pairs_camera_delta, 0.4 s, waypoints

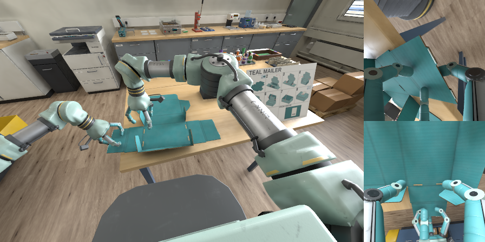R -175 -2 569, -3 71 70, -40 64 -66, 80, tips 0 -48 147, 41 24 147, -41 24 147. L -317 99 613, 46 56 69, -87 43 24, 46, tips 0 31 132, 26 -16 133, -27 -16 133. Base. Head -11 46. Camera 512, 0 -69 -72

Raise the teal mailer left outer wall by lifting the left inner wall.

R: position x=-14 y=+53 z=+53 rotation rx=+1.4 ry=-0.6 rz=-2.6 grip=-1 thumb thumb_x=+0 thumb_y=+0 thumb_z=+0 index index_x=-1 index_y=+0 index_z=+0 middle middle_x=+0 middle_y=+0 middle_z=+0 | L: position x=+1 y=+0 z=+0 thumb thumb_x=+0 thumb_y=+0 thumb_z=+0 index index_x=+0 index_y=+0 index_z=+0 middle middle_x=+0 middle_y=+0 middle_z=-1 | base forward=+0 left=+0 turn_left=+0.0
